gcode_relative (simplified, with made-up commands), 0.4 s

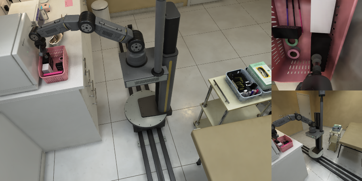R 688 -92 1010, 7 0 -100, 95 31 7, 0. Base. Camera 216 1086 1999, -7 -60 -80, -98 19 -5

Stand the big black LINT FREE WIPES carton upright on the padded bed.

G91 G1 X-10.0 Y1.0 Z47.0 A-0.4 B-2.0 C0.0 S0.0
